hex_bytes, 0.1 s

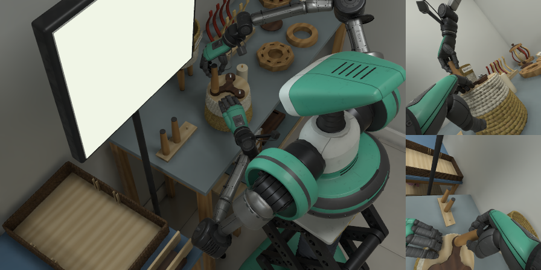R -12 1264 1277, 1 100 -1, -100 1 -6, 16, tips 14 31 124, 21 63 125, 4 62 125, -13 58 122, -28 60 109. L 54 1391 1206, -18 65 74, 24 76 -61, 78, tips 15 0 124, 21 -94 126, 4 -94 125, -13 -94 121, -28 -95 107. Base. Camera 1506, -3 78 62, 100 4 0

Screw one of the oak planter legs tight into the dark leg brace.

800800800803800A02FE78088127F980080080080080080080080080080080080080080080080080080058D800800800800800800800800800800800800800800800800800800
